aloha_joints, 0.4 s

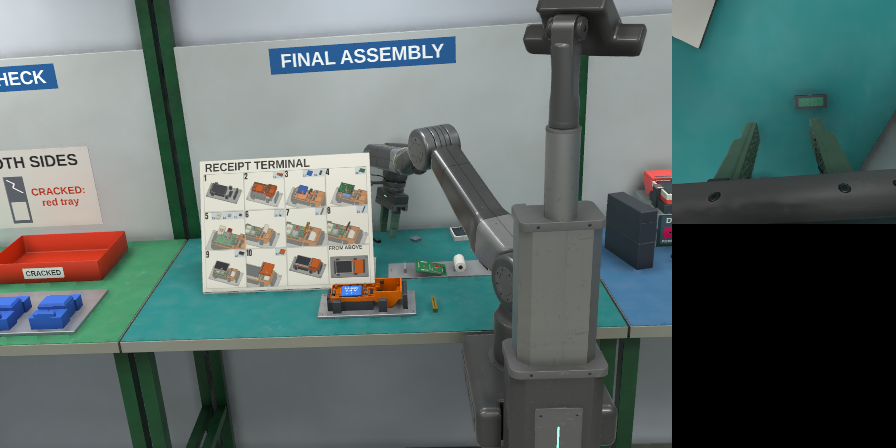R joints -25 72 27 12 83 84, 736 289 39, -11 17 -98, 87 49 -1, 47. Torso joints 462. Base. Camera -1277 261 840, 93 8 -36, 6 -100 -7
[-0.430, 1.249, 0.467, 0.205, 1.457, 1.458, 0.42, 0.462, 0.000, 0.000, 0.000]

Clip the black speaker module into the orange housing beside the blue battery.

[-0.461, 1.328, 0.315, 0.210, 1.507, 1.534, 0.42, 0.462, 0.000, 0.000, 0.000]
